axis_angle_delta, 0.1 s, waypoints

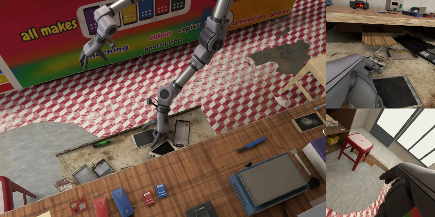R 622 26 103, 0 0 -100, 100 0 0, 96, tips 15 -12 123, 26 105 124, 5 106 125, -16 106 122, -40 102 103. L 508 483 12, 63 -2 -78, 5 -100 6, 61, tips 15 5 124, 25 -98 125, 5 -44 74, -11 -40 66, -27 -38 60. Base. Camera 702 1049 1220, -22 -48 -85, -92 39 2

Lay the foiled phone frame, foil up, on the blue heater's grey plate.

right position: 0.0 0.0 0.0
left position: 0.0 0.0 0.0; rotation: -0.03 0.08 -1.00 0.5; gripper: 6.0; thumb: 0.0 0.0 -0.1; index: 0.0 0.0 0.0; middle: 0.0 0.0 0.1; ring: 0.0 0.0 -0.1; little: 0.0 0.0 0.0
base: 0.0 -0.1 0.0
